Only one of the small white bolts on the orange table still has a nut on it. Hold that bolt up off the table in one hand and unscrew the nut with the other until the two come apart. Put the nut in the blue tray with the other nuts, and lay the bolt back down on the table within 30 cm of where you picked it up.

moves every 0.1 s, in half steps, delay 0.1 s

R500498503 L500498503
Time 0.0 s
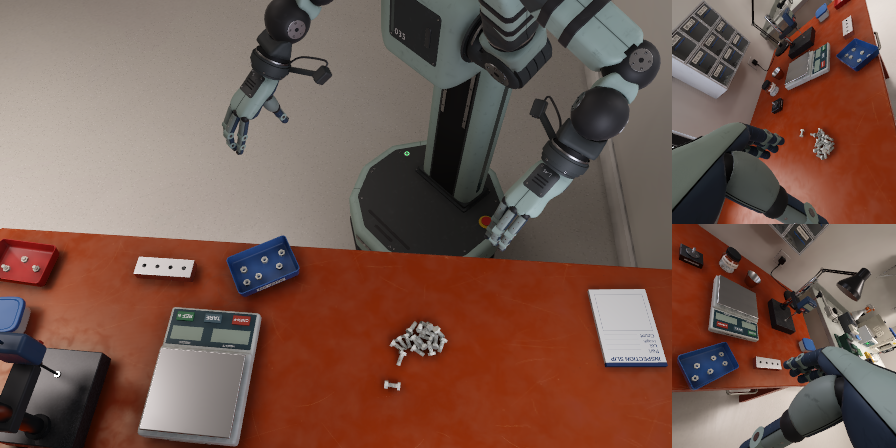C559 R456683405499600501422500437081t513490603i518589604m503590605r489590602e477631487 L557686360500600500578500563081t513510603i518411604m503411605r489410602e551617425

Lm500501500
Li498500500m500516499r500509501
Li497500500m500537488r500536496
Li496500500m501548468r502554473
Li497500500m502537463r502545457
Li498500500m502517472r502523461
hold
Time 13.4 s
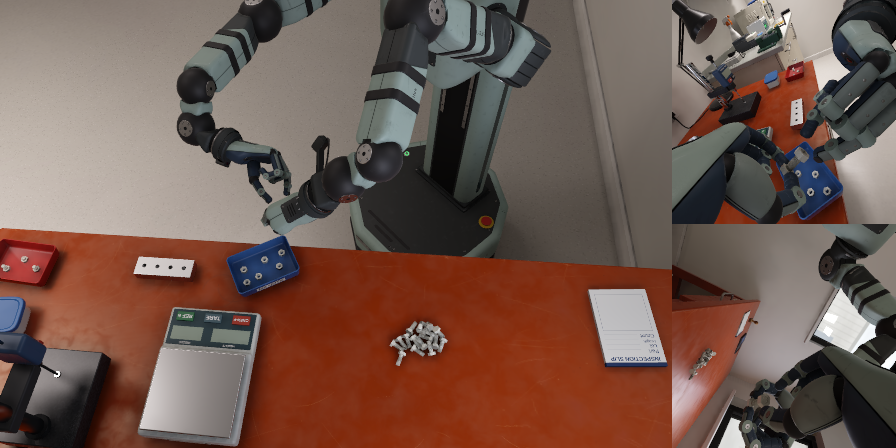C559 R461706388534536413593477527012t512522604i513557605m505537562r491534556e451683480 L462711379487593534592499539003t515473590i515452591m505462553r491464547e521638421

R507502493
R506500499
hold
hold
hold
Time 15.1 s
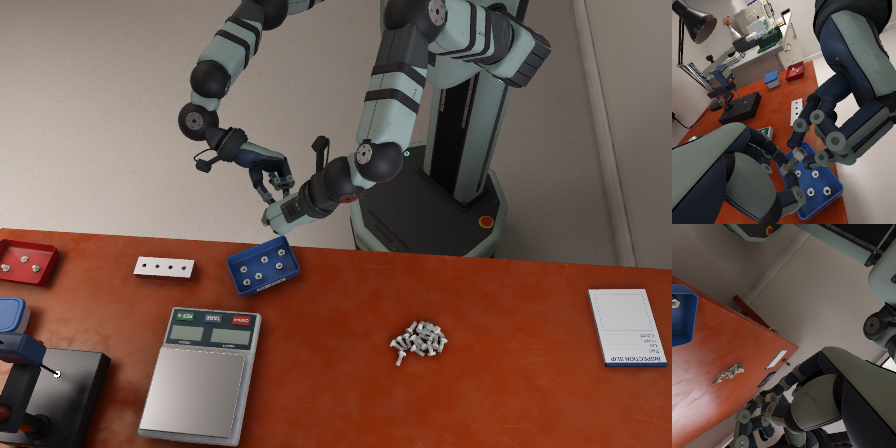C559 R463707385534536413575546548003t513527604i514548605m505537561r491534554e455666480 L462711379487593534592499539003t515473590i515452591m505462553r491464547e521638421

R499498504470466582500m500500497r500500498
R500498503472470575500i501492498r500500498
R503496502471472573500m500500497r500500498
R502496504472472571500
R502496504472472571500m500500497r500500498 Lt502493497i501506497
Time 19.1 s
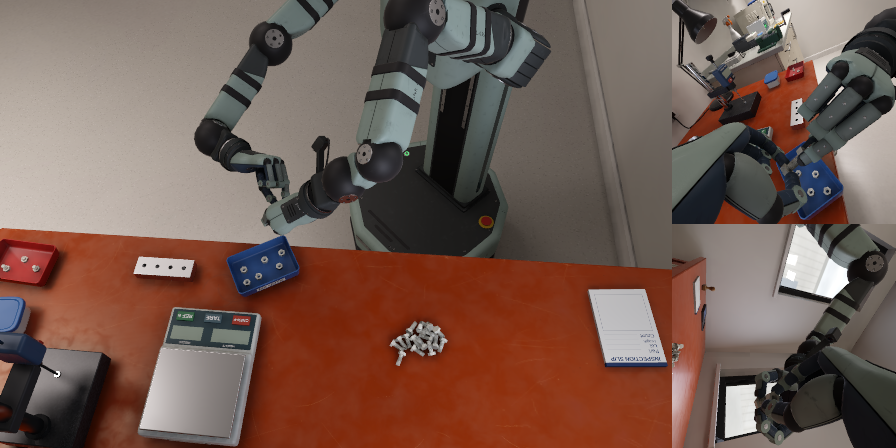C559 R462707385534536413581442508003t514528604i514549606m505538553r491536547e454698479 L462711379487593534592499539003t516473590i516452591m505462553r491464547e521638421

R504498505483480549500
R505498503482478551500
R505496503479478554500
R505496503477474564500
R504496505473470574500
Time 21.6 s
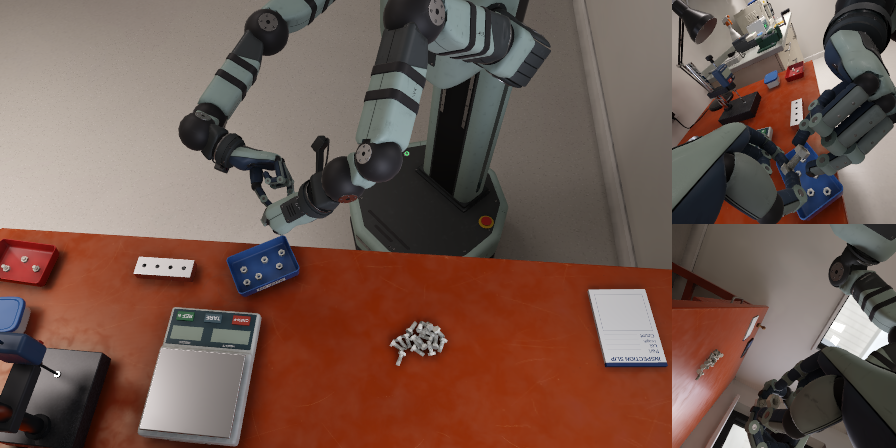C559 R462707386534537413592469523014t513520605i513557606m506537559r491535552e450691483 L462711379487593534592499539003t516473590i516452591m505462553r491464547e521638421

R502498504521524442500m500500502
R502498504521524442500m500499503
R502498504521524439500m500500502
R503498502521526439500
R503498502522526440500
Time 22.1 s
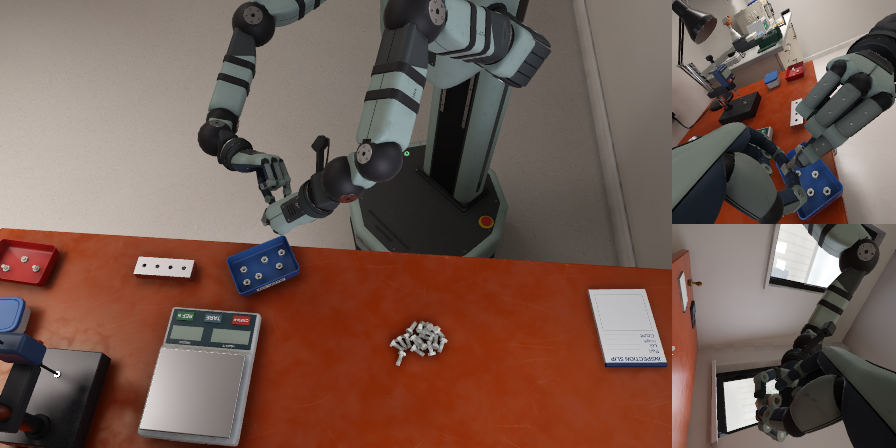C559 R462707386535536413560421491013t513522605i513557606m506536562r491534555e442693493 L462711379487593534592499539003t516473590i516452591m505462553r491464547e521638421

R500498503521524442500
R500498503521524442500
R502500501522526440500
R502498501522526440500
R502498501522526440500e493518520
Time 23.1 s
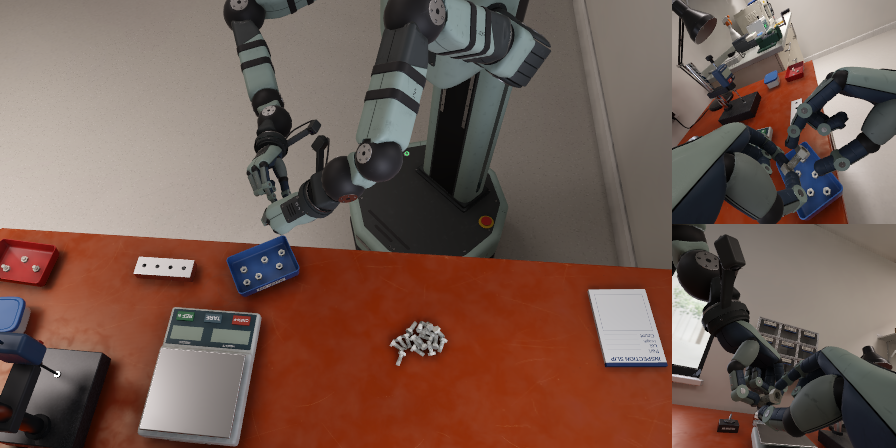C559 R462707386534535413443434451013t513522605i513557606m506537562r491534555e437697505 L462711379487593534592499539003t516473590i516452591m505462553r491464547e521638421

R500500500523526438500
R502498501525524437500
R502498501523524438500e510510482
R502500501525526439500
R503502502526526438500
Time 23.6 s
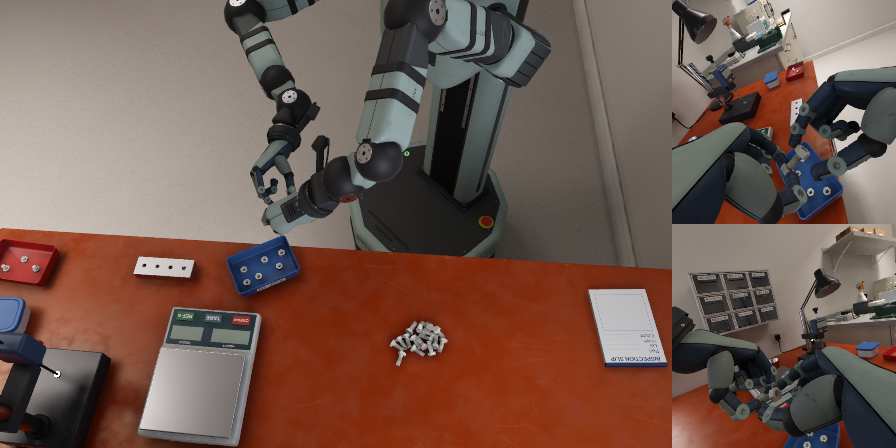C559 R462706386534535413409490460013t513522605i513557606m506537562r491534555e439699501 L462711379487593534592499539003t516473590i516452591m505462553r491464547e521638421

R503502502526526435500
R503502502527528433500
R503500502530530428500e536464430
R502500504532532420500e525418447
R501498506534536416500e516400463
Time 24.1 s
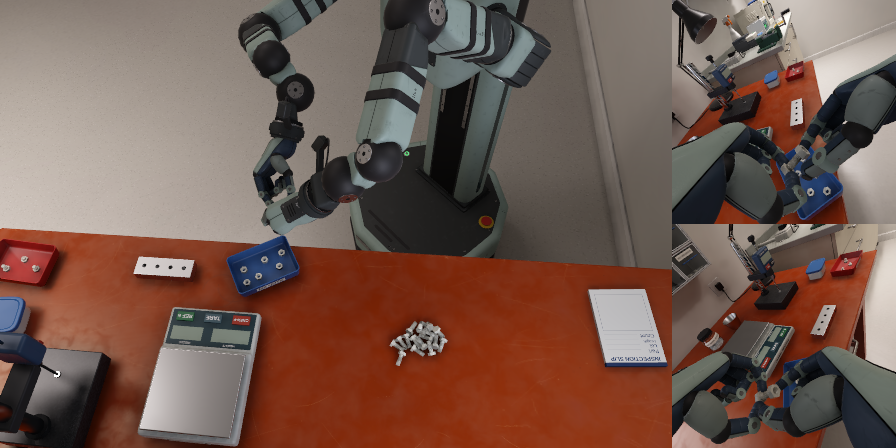C559 R463707385535535413418557490013t513522605i513557606m506537562r491534555e448692485 L462711379487593534592499539003t516473590i516452591m505462553r491464547e521638421

R499496504535536415500e518402474 Le501504496
R499496504533536414500e524412476
R499496504532536415500e532426476
R500496503528532425500e539442471
R500496503524528434500e547456467
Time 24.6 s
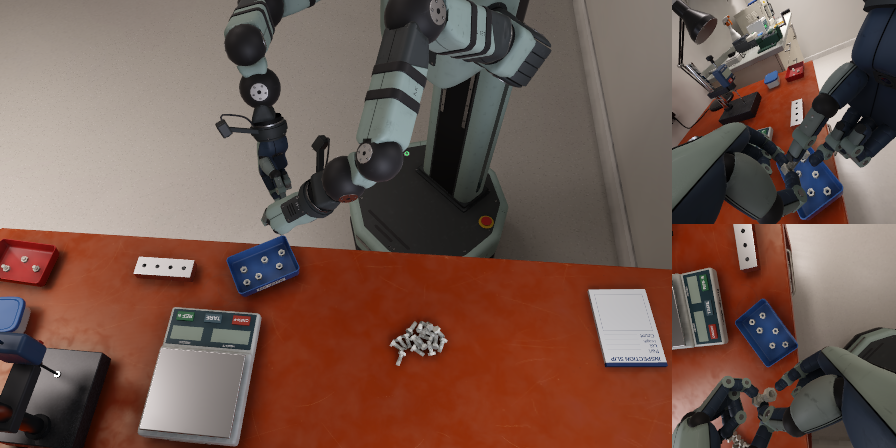C559 R462707386534536413488593534013t513522605i513557606m506537562r491534555e455670479 L462711379487593534592499539003t516473590i516452591m505462553r491464547e521638421

R502498504522524440500e559464461
R500496503519522445500e562476460
R500492503515520450500
R501494506515520450500e507510493
R501498508521522442500
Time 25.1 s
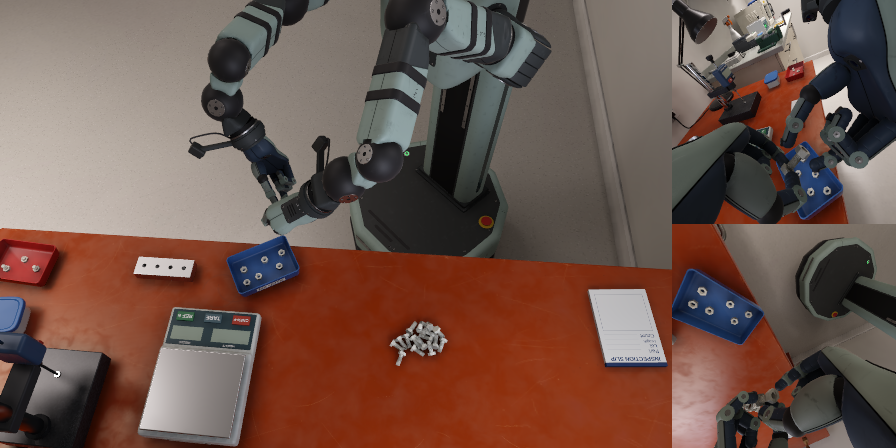C559 R462706385533536413545575548013t513522605i513557606m506537562r491534555e466666471 L462711379487593534592499539003t516473590i516452591m505462553r491464547e521638421

R501502508528528425500
R503502507532534412500e480554501
R503502507534536409500e475556507 Lt499493497
R503500507535538408500e476552510
R503500507535538408500e476550513
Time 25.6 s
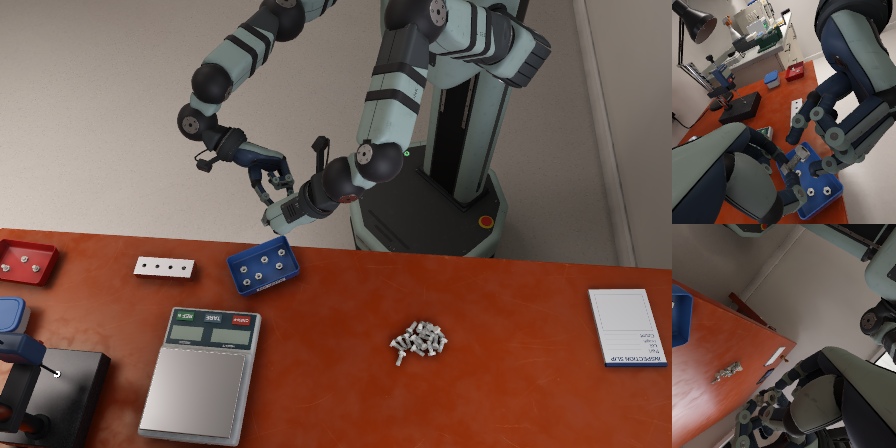C559 R462707385534536413592506539013t513522605i513557606m506537562r491534555e461678472 L462711379487593534592499539003t515473590i516452591m505462553r491464547e521638421

R501500506527530426500
R501500506514514463500
hold
hold
R504500505
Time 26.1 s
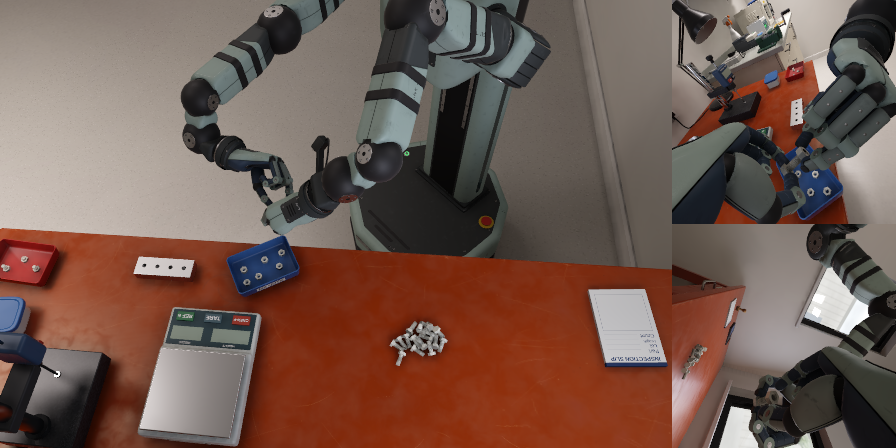C559 R462707386535536413590460519013t513522605i513557606m506537562r491534555e460683472 L462711379487593534592499539003t514473590i516452591m505462553r491464547e521638421

Rt500504500i500495500
R504498505499500502500t500506500i501494500
R504498505498500503500i501493500
Rt500506500i501493500
R502498504498498506500t499505500i500493500
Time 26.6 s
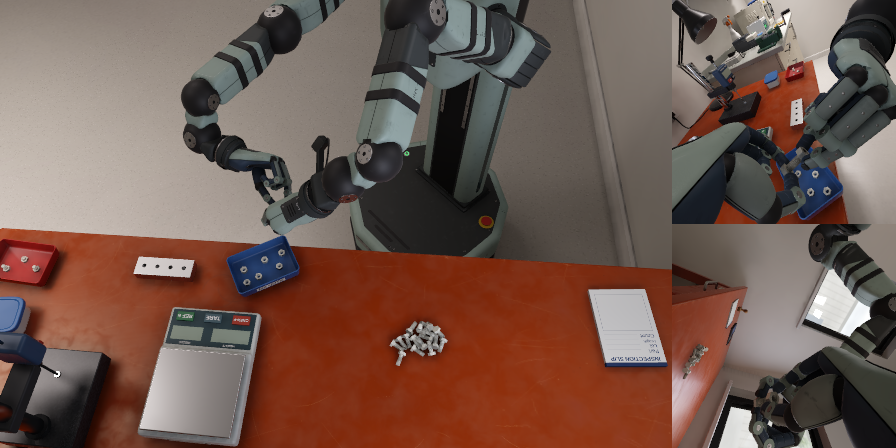C559 R462707386534536413591463520004t513527605i513550606m506537562r491534555e460683472 L462711379487593534592499539003t514473590i516452591m505462553r491464547e521638421

R502498504496496512500t500503499i500496499
R502496504489488529500t501507497i501492496m500500498r500500499
R502496504478476560500t502509496i502491495m500500497r500500497
R504496505467466582500
R504496505464462590500t501511497i501490497m500500497
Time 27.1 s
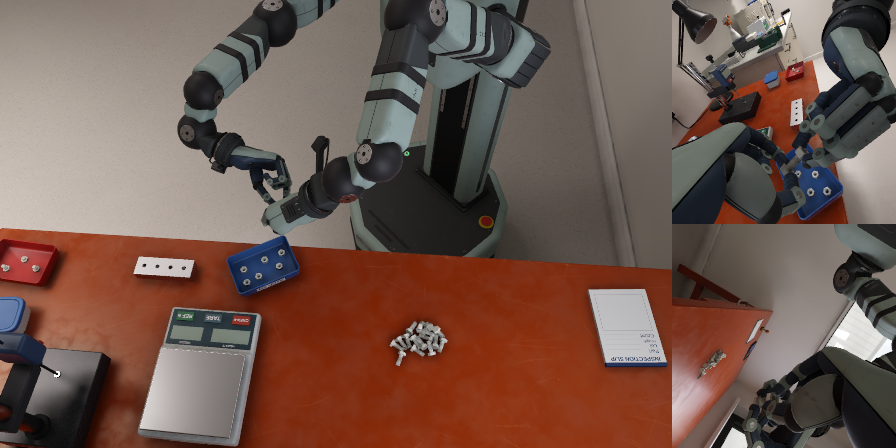C559 R462707386534536413592507539002t513528604i514549605m506537560r491534553e458677475 L462711379487593534592498539003t514473590i516452591m505462553r491464547e521638421

R504496505466464591500m500500497r500500498
R505496503468466588500t501510498r500500498
R502498504469466583500 Lt502493497
R502498504470468579500i502490497m500500497r500500498
R502498504473472574500
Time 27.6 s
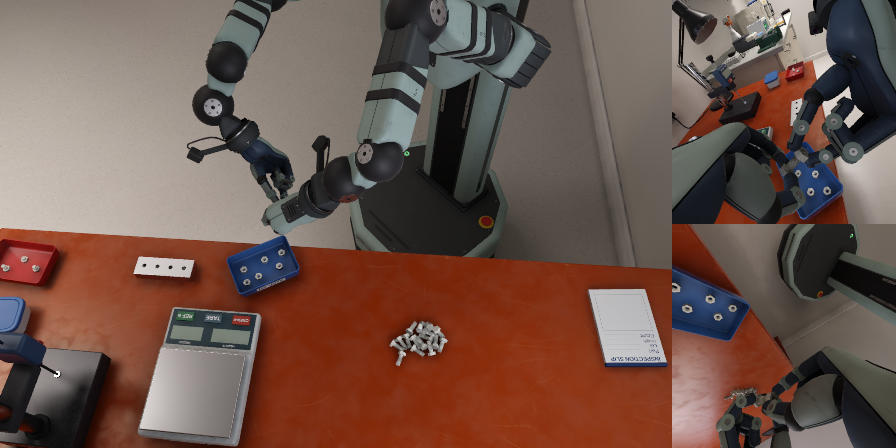C559 R462707386534536413537580547002t513528605i513549606m506537557r491534551e456660481 L462711379487593534592499539003t515473590i516452591m505462553r491464547e521638421

R502498504472472571500
R503498502474472569500m500500498r500501498
R503498502474472569500
R503498502474472569500
R502498501474472569500
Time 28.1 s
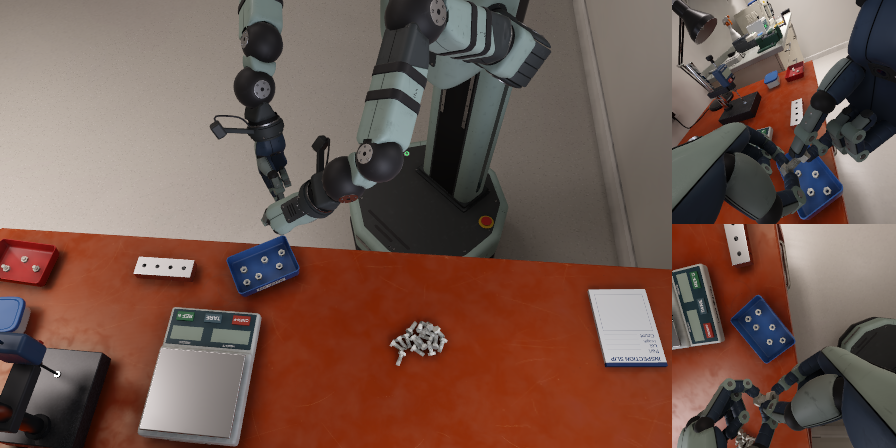C559 R462707386534536413466591524002t513528605i514549606m506537554r491535548e456649488 L462711379487593534592499539003t515473590i516452591m505462553r491464547e521638421

R502498501474472569500m500501499r500501499 L500500503
R502498501472474568500
R502498501473474567500
R503498502474474565500
R503498502477474562500
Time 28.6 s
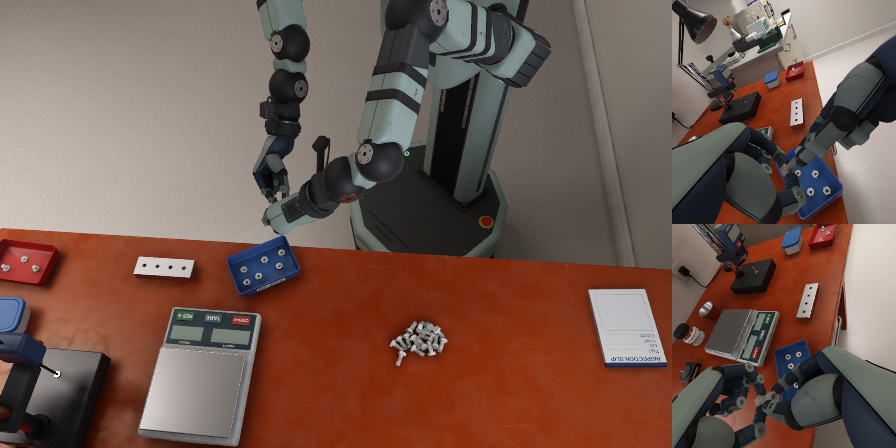C559 R462707386534536413413546485003t513528605i514549606m506538553r491536547e458644491 L462711379487593534592499539003t515473591i516453591m505462553r491464547e521638421

R502498501477476557500
R502498501478480553500
R502500501480480550500
R502498501480480550500
R500498503480480550500
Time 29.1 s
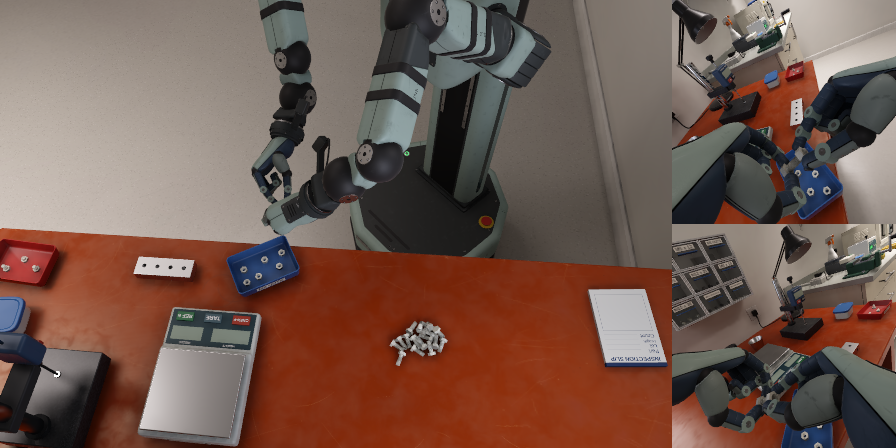C559 R462707386534536413407500464003t512529605i514549606m506538553r491536547e460644489 L462711379487593534592499539003t515473591i516453591m505462553r491464547e521638421

R503498502480480550500
R503498502480478550500t503510497
R504498501483478549500
R504496501481478548500e519534459
R503496502480478550500e492554470
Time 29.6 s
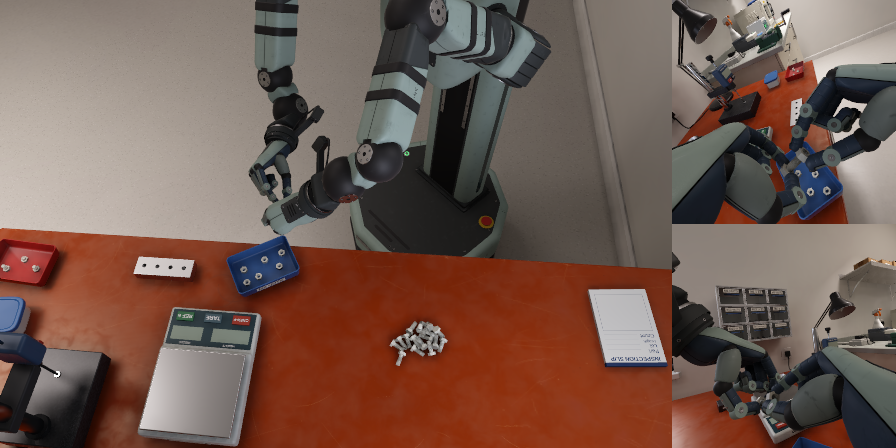C559 R462707386534536413427452451003t513529605i514549606m506538553r491536547e466648480 L462711379487593534592499539003t515473591i516453591m505462553r491464547e521638421

R502498504480480550500e474564482
R502500504478480548500e469566488
R502498504478478548500e463568496
R505498503480478550500e457564509 Lt502491496i501505498
R502498504480480550500e457562516
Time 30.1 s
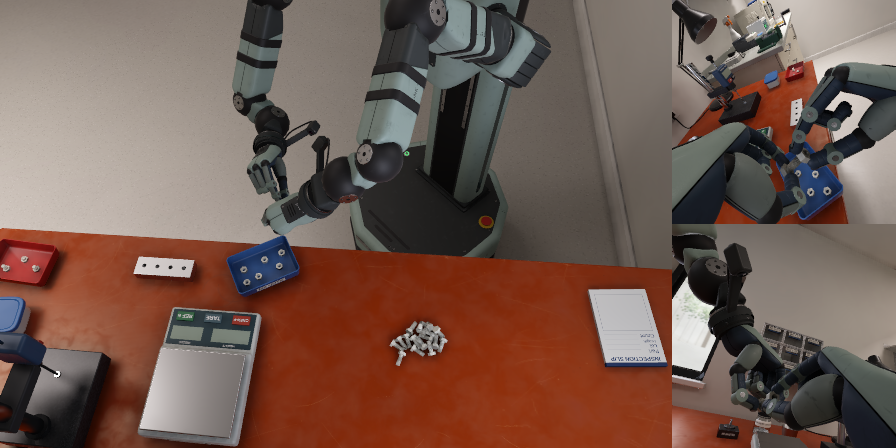C559 R462707386534536413468417453003t513529605i514549606m506538553r491536547e457664478 L462711379487593534592499539003t515473591i516453591m505462553r491464547e521638421

R501500506481480548500e464558516
R502498504481480548500e470556515
R500498503481480548500e474554516
R500498503481480548500e479552517
R502500504483480549500e486548510
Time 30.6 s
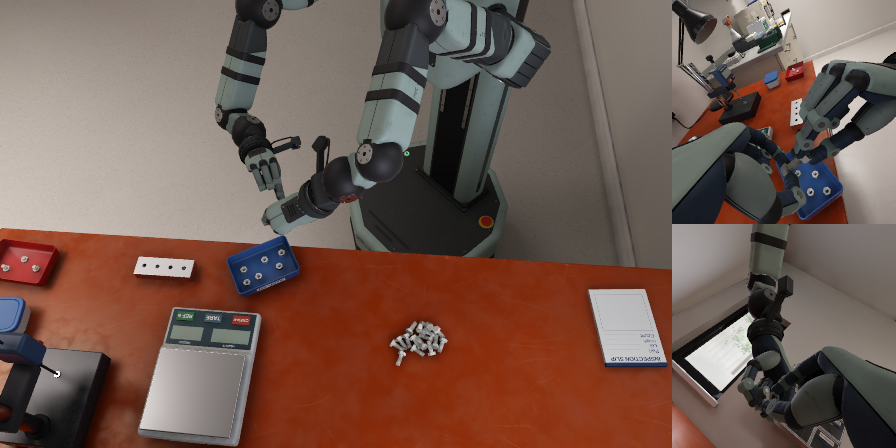C559 R462706386534536413523407471003t513529605i514549606m506538553r491536547e449678483 L462711379487593534592499539003t515473591i516452591m505462553r491464547e521638421

R502500504483480549500e491550506 Le499502494
R503500502481480548500e495554504
R502500504481480548500
R502500504483480549500e515560489
R505500503483480549500e521562488
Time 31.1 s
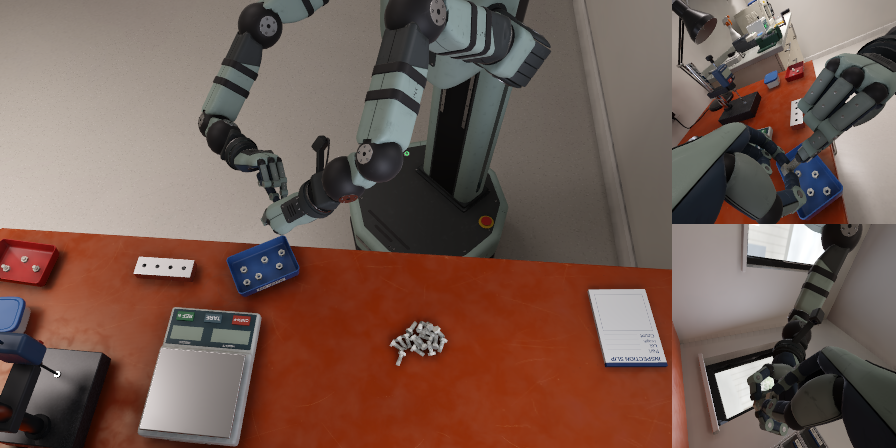C559 R462706386534536413563423493003t513529605i514549606m506538553r491536547e450691483 L462711379487593534592499539003t515473591i516452591m505462553r491464547e521638421

R502500504482482546500e527554482
R501500506484482547500
R504500505484480547500
R505500506484478547500
R505498506483478549500
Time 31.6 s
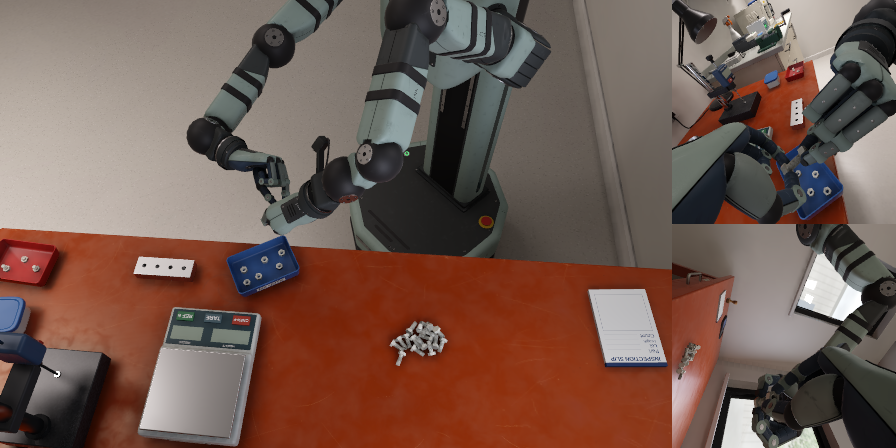C559 R462707386534536413589459518003t514529605i514549606m506538553r491536547e455697478 L462711379487593534592499539003t515472590i516452592m505462553r491464547e521638421

R504496505479480551500
R504496505477476557500
R505496503475472568500
R505496503472468578500e514458483
R505496503469466586500e508450491
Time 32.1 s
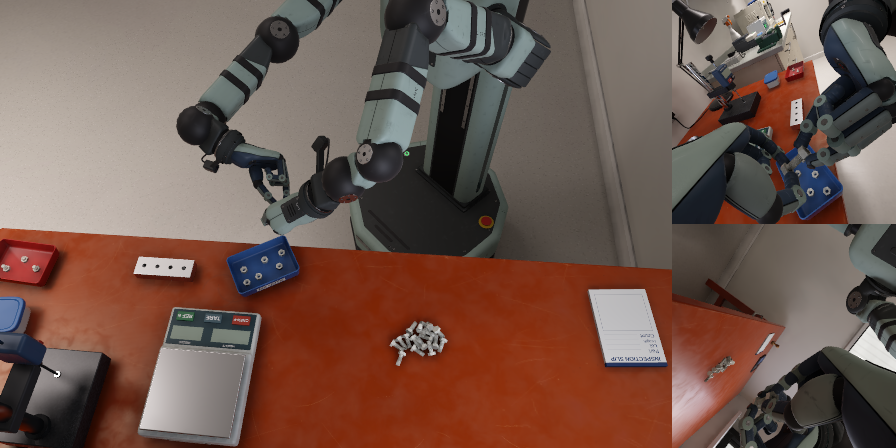C559 R462707386534536413587522544003t514529605i514549606m506538553r491536547e458688474 L462711379487593534592499539003t515472590i516452592m505462553r491464547e521638421

R504496505472470571500
R501498506485484536500
hold
hold
R504498505
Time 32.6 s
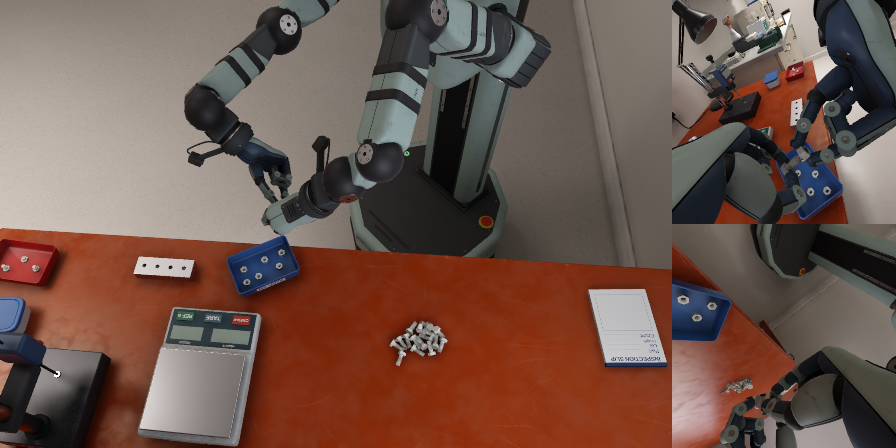C559 R462706386534536413568554549003t514528605i514549606m506538553r491536547e460683473 L462711379487593534592499539003t515472590i516452592m505462553r491464547e521638421

hold
hold
hold
hold
R501500506
hold
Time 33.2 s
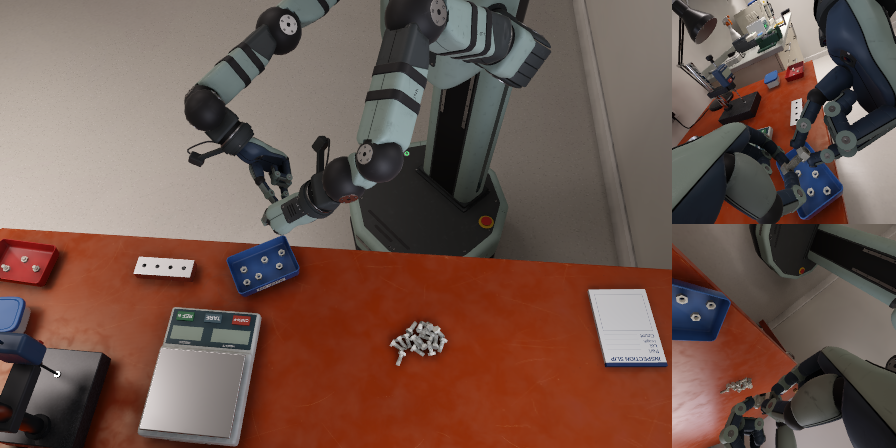C559 R462706386534536413568554549003t514528605i514549606m506538553r491536547e460684473 L462711379487593534592499539003t515472590i516452592m505462553r491464547e521638421

hold
hold
Rt500505498i500494498 Lt502493497
R503498507501502498500t500501500i500499500
R503498507502502497500t500499500i500501500
R502498504502502494500
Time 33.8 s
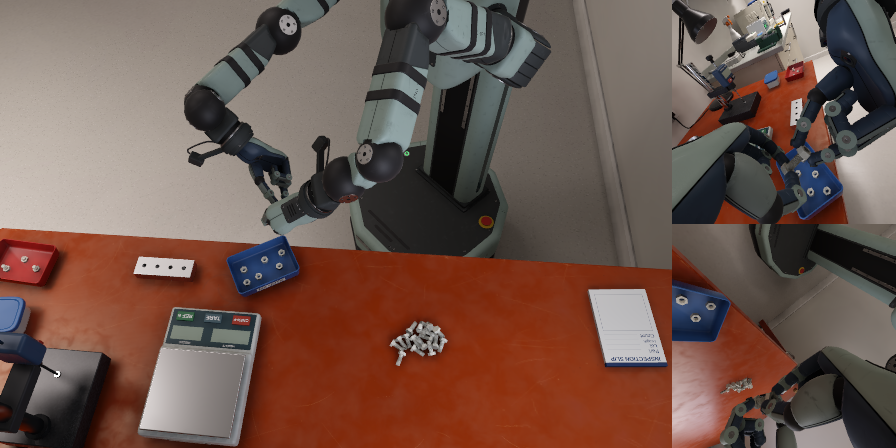C559 R462707386534536413569553549004t514527605i513550606m506538553r491536547e459684473 L462711379487593534592499539003t516472590i516452592m505462553r491464547e521638421

R502498504508508479500i500501500
R502500504516518460500t500499500i500502500
R501500506525528437500t500496500i499505500
R503500507530534418500t499493499i499507499m500498503r500499504
R502500504529534420500i499505499m500499503
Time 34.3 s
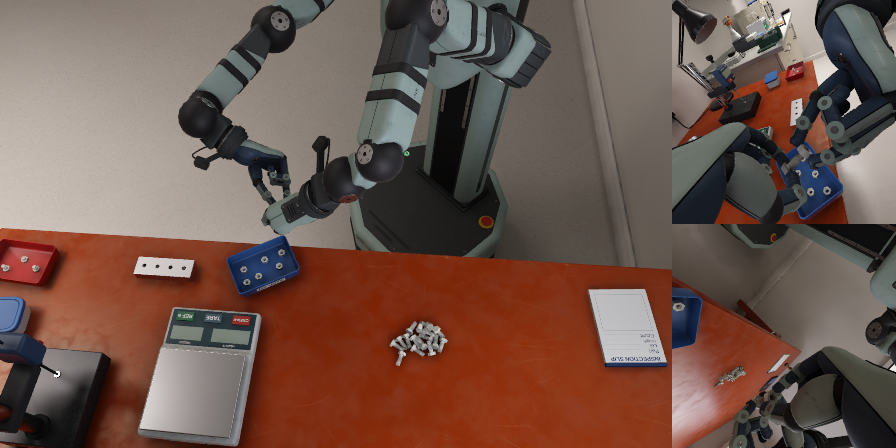C559 R462706386534536413590514541009t514524605i513553606m506538553r491536547e454687478 L462711379487593534592499539003t516472590i516452592m505462553r491464547e521638421

R502500504526530428500t499498500m500499506r500499504
R504498505524526434500t500501500m500499506r500499505
R504498505522524440500t500502500m500500503
R502498504521526442500m499500502
R502500504522526440500m499500502
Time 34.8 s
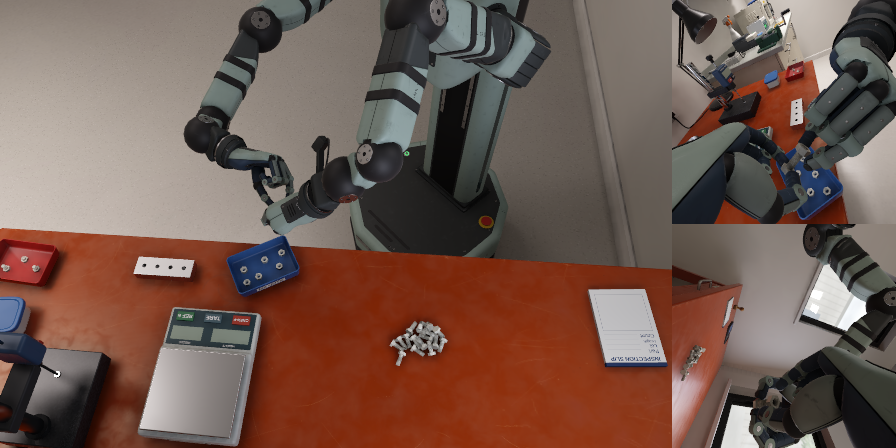C559 R462707386534536413581442507013t513522604i513557605m506536559r492534555e446692487 L462711379487593534592499539003t517472590i516452592m505462553r491464547e521638421

R502498504521524439500r500500501
R503498502520524440500m500500502
R502498501521526442500
R502498501522526440500m500501501
R503498502522524440500
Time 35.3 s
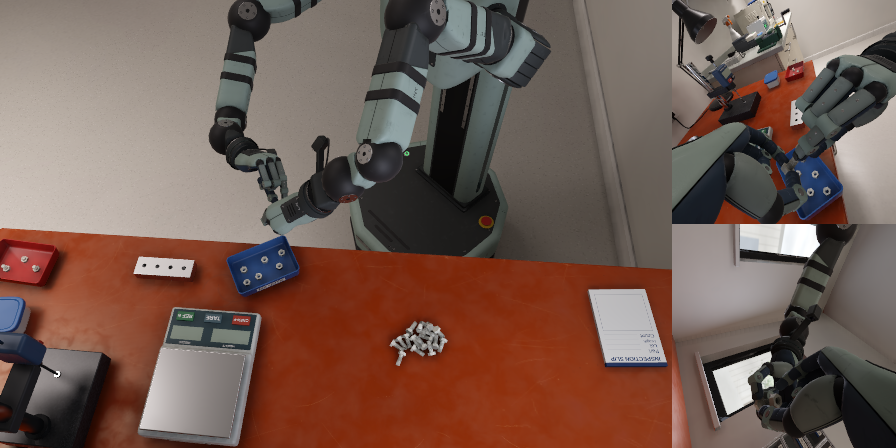C559 R462706386534536413539411479012t513522604i513557605m505536562r492534555e440694497 L462711379487593534592499539003t517472590i516452592m505462553r491464547e521638421

R500500503522524440500
R499498502522526440500
R502498501522526440500 Lt500493497i501507496
R502498501522526440500
R500500500522526440500
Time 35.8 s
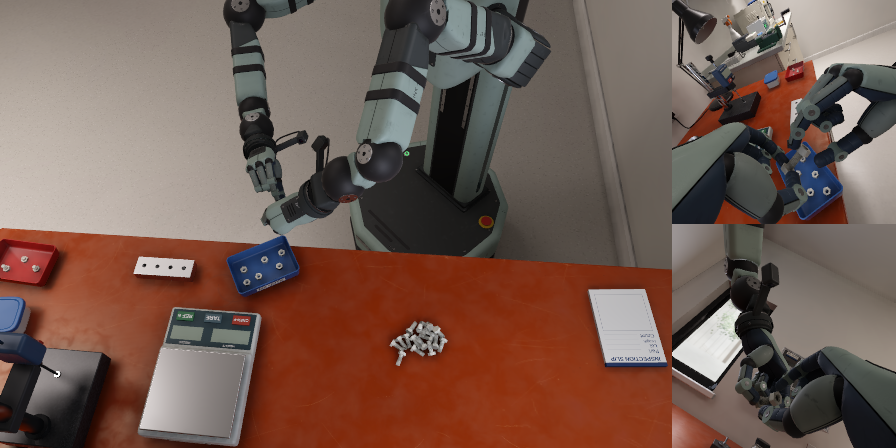C559 R462706387535536413478413456013t513522604i513557605m505536562r492534555e437695504 L462711379487593534592499539003t516472590i516452592m505462553r491464547e521638421

R502500501522526440500e499510509
R502498501523526438500
R502498501523526438500
R502500501525526439500
R502500501523524438500e504504491
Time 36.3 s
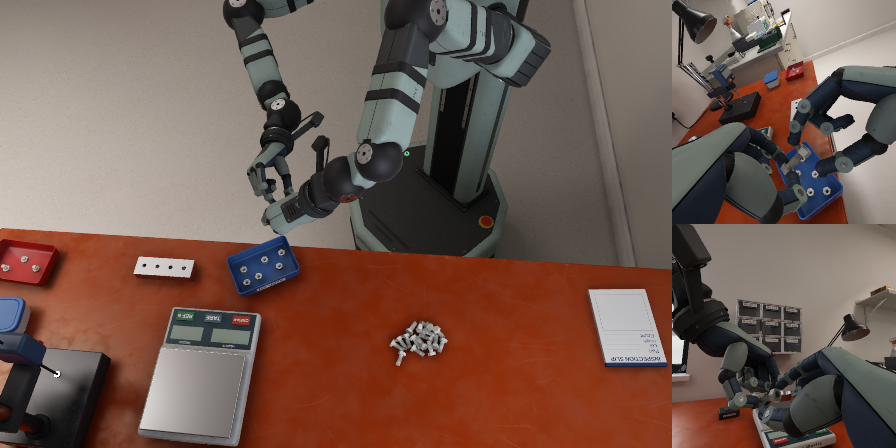C559 R462707387534536413425454452013t513522604i513557605m505536562r492534555e437695505 L462711379487593534592499539003t516472590i516452591m505462553r491464547e521638421

R502498501523526438500
R502500501526526438500
R502500501525526437500e526522455
R502502501525526437500
R502502504527528433500
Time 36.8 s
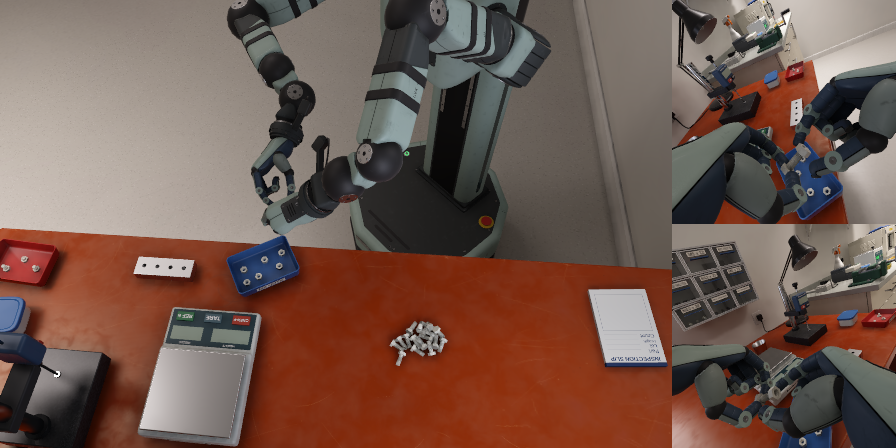C559 R462706386534535413406516470013t513522604i513557605m505536562r492534555e442700496 L462711379487593534592499539003t516472590i516452591m505462553r491464547e521638421

R502502504531530427500e535456432
R503500502533532421500e522412447
R502498504534536416500e516398463
R498496506533538414500e519406477 Le496502495
R499496504533536414500e526416477
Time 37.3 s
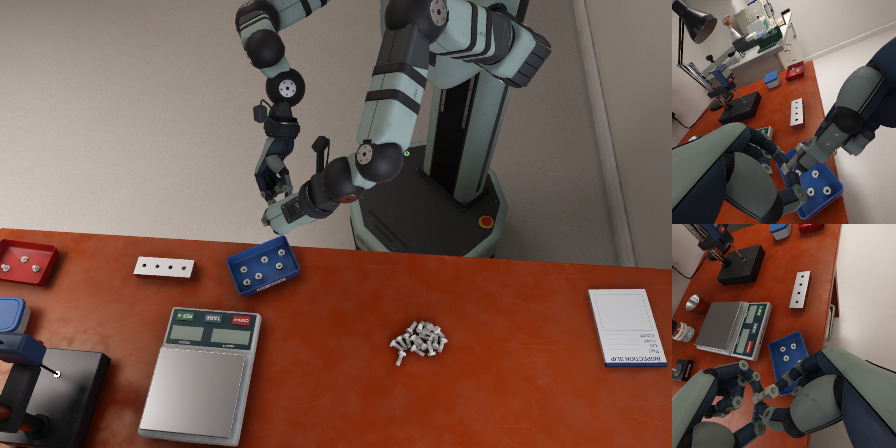C559 R462707386534536413441580510013t513522604i513557605m505536562r492534555e449680483 L462711379487593534592499539003t516472590i516452591m505462553r491464547e521638421

R500496503532534415500e533430477
R500494503529532420500e539444471
R500496503526530428500e548458465
R502498504524528434500e561468457
R500494503520524440500e559484458
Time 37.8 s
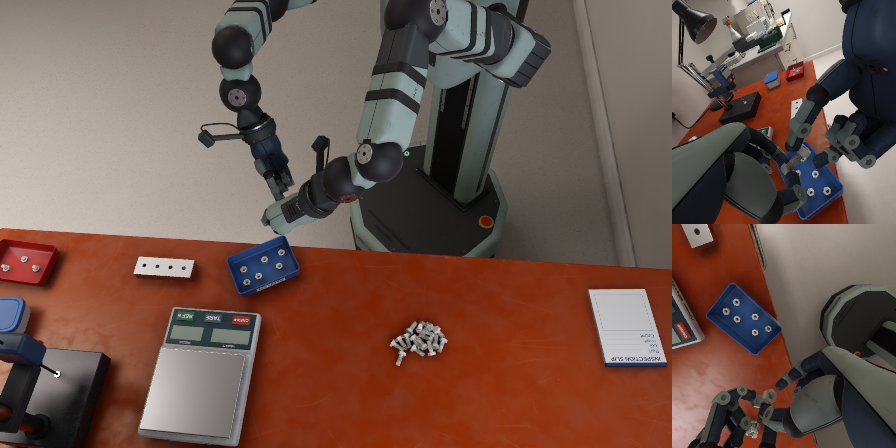C559 R462707386534537413518588544013t513522604i513557605m505536562r492534555e460666475 L462711379487593534592499539003t516472590i516452591m505462553r491464547e521638421

R500492503519522445500e530498477
R503496507521522442500e507516490
R503500509527528426500
R501502508531534414500
R503502507534536409500e481556503
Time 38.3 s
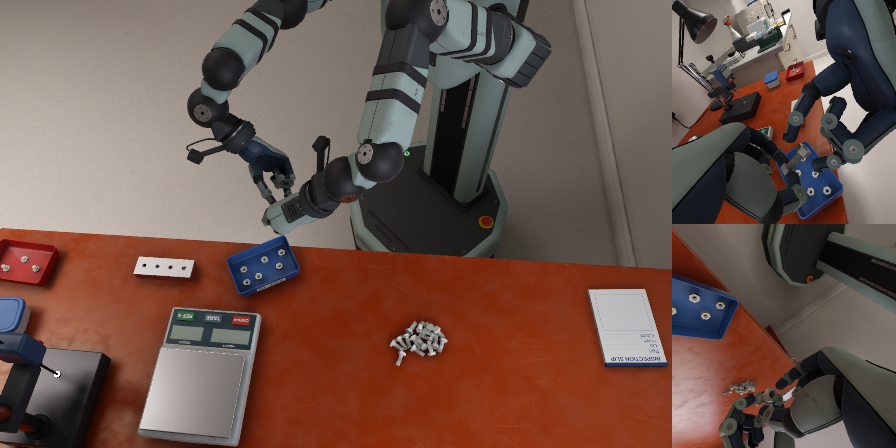C559 R462706386533536413574547548013t513522604i513557605m505536562r492534555e464672471 L462711379487593534592499539003t516472590i516452591m505462553r491464547e521638421

R501502506534536409500e472554512
R501500506533536411500e478550511
R503500507531534417500e484544509
R503500507518520449500
R503500507506506485500
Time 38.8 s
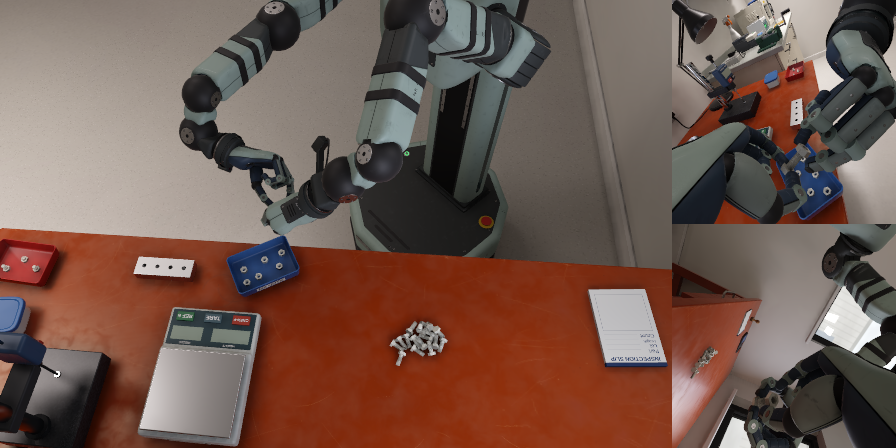C559 R462707386534536413591463520013t513522604i513557605m505536562r492534555e459683473 L462711379487593534592499539003t516472590i516452591m505462553r491464547e521638421

hold
hold
hold
R502498504
Rt500503500i500497500
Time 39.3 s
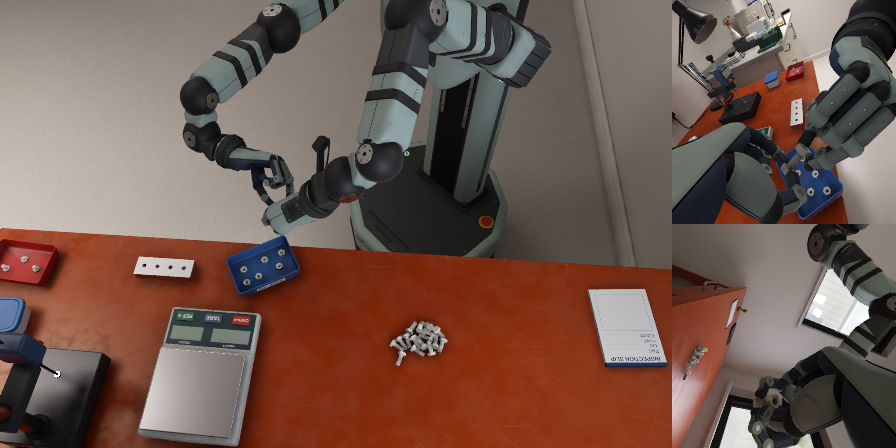C559 R462707386534536413590461519013t513522604i513557605m505536562r492534555e459683473 L462711379487593534592499539003t516472590i516452591m505462553r491464547e521638421

R502498504499500502500t500505500i500496500
Ri500496500
R504498505498500503500t499504500i500496500
R504498505498498506500t499504500i500496500
R504498505496494509500t500504500i501496500 Lt499493497
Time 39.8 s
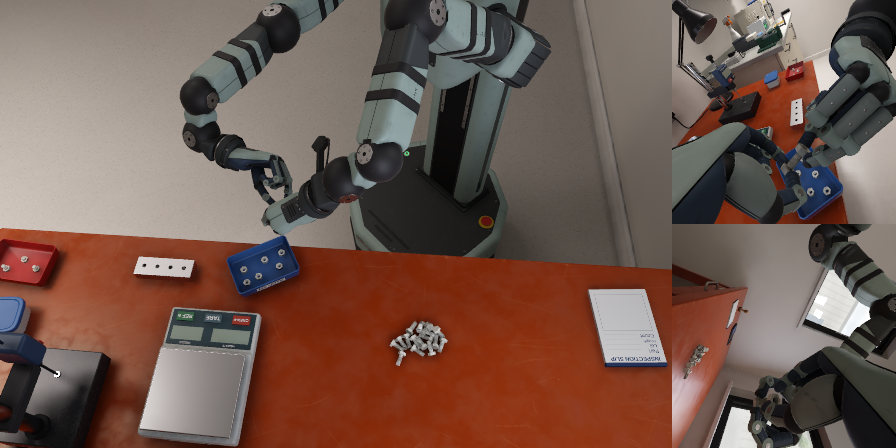C559 R462707386534536413591463520006t513527604i513553605m505537562r492534555e459682473 L462711379487593534592499539003t516472591i516452591m505462553r491464547e521638421

R502496504487486532500t500505500i500495500
R503496502474474565500t500499500i500495500
R504496505467466586500t500502499i500498499
R504496505465462592500t501507498i501495498m500500498r500500498
R505496503466464591500m500500497
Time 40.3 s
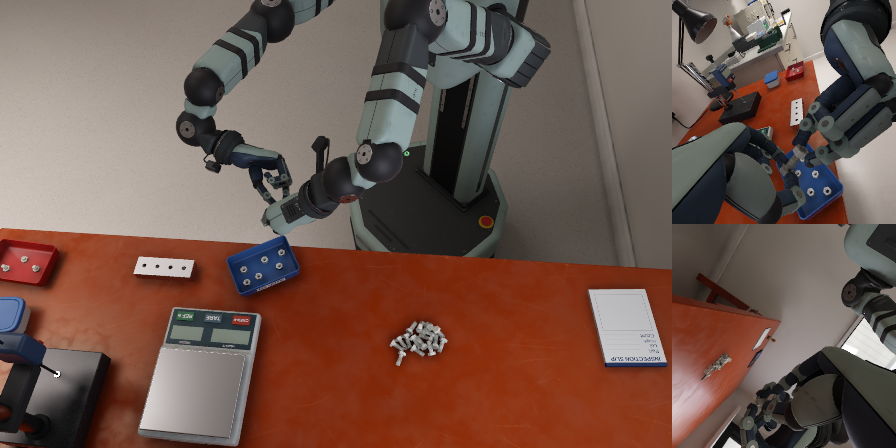C559 R462706386534536413588519543003t512528605i513549605m505537562r492534555e457672476 L462711379487593534592499539003t514472591i516452591m505462553r491464547e521638421

R502498504467466589500t501509498i501495499r500500497
R501498506468466585500i501495498m500500497
R502498504470468579500t500507498i501494498m500500497r500500498
R505498503473470574500i501493498r500500498
R502498504474472572500t500507498i501493498m500500497r500500498
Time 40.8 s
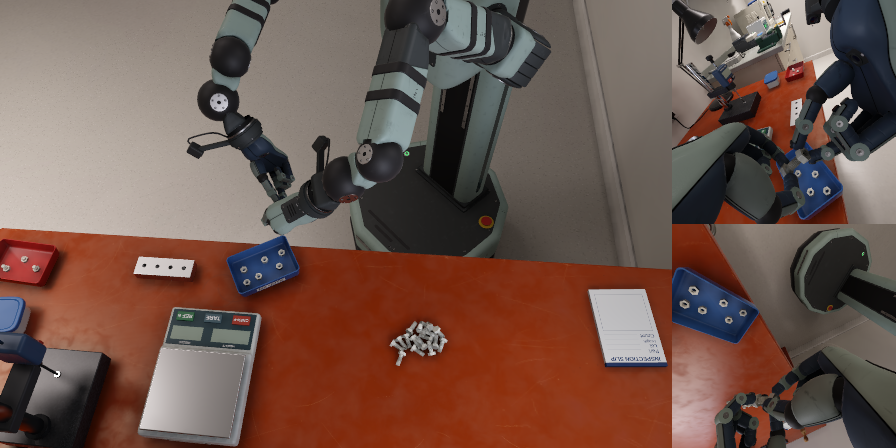C559 R462707386534536413520588544000t513530604i514549605m505537557r492534552e455657484 L462711379487593534592499539003t514473591i516452591m505462553r491464547e521638421

R503498502472472571500t500508498i501492498r500500498
R503498502472472571500t500509497i501492497m500500498r500500498 Lt503492496i501505498
R502498504472472571500m500500498r500501498
R503498502475472571500i501492497m500500498r500501498
R502498501474472569500
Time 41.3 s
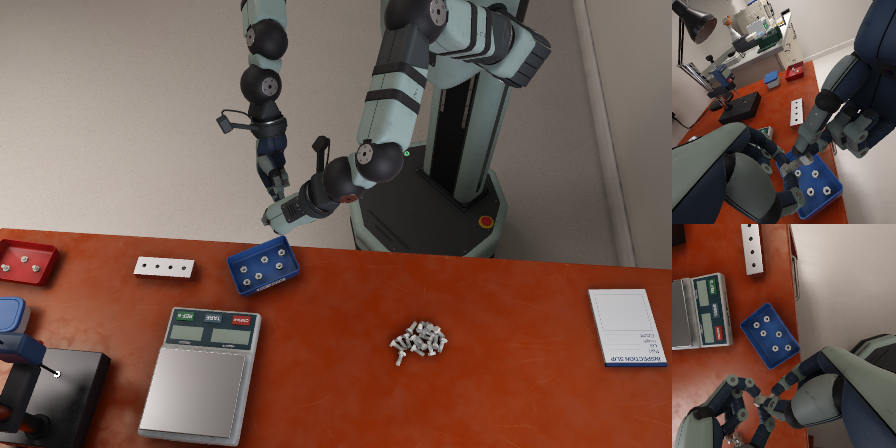C559 R462706387534536413455587518000t513531604i514549605m505537555r492534549e456647490 L462711379487593534592499539003t514473591i516452591m505462553r491464547e521638421

R502498501472472571500
R500498503474474569500m500501499r500501499
R502500501474474565500
R502500501476474559500
R500498503478478556500
